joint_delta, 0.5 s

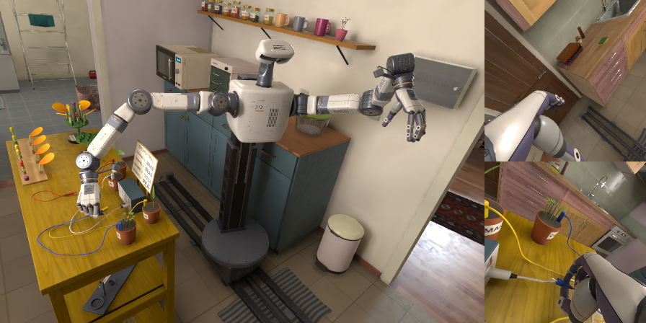R joints 31 95 -92 57 22 41 76, 309 -754 30, 11 5 -99, 99 -3 11, 0, tips 17 35 106, 19 56 107, 6 44 63, -10 41 57, -22 41 52. L joints 110 36 -65 71 72 -99 31, 639 248 533, 0 0 -100, -100 0 0, 96, tips 15 12 123, 21 -106 124, 4 -106 125, -13 -107 122, -28 -104 102. Torso joints 717. Base. Camera 1298 -588 857, -80 34 -49, 32 94 12

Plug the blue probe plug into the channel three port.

R560536346562588649262499t501508497i502492496m500501499r499501499l500500500 B500500500
